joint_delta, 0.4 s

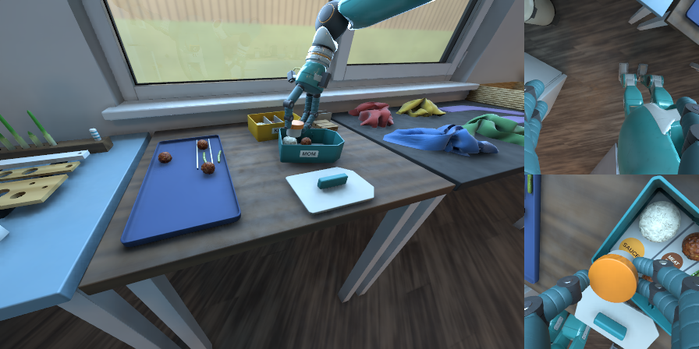R joints 50 89 -56 83 118 -69 94, 430 -460 99, 4 37 -93, -10 -92 -37, 38, tips 0 -28 145, 12 28 146, -12 27 147. L joints 126 88 -74 121 -50 104 -24, 298 239 425, 0 0 -100, 0 -100 0, 126, tips 0 75 145, 12 -74 147, -12 -74 147. Torso joints 477. Base. Head -46 36. Camera 169 -63 266, 57 -58 -58, -72 -70 0

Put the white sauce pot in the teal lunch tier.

R491512500509504522525486t500509498i500492498m500493499 L502500501500501501501500 T499
